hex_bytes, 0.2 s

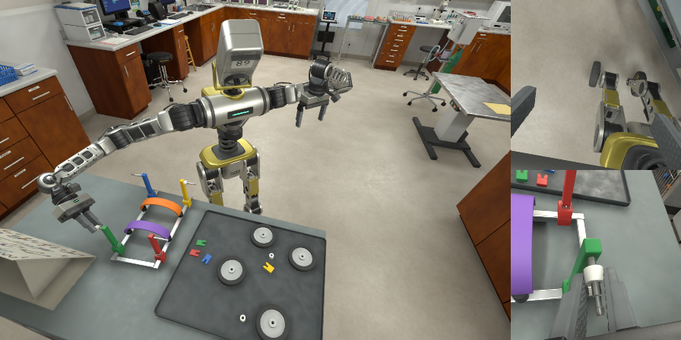R -522 725 471, 68 61 -40, -14 -43 -89, 16. L 249 495 859, 0 100 0, -87 0 -50, 110. Base. Camera 883, 3 67 74, 100 -5 0

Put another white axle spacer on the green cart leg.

8427FF847800800800FFF800800800800800800000800800800
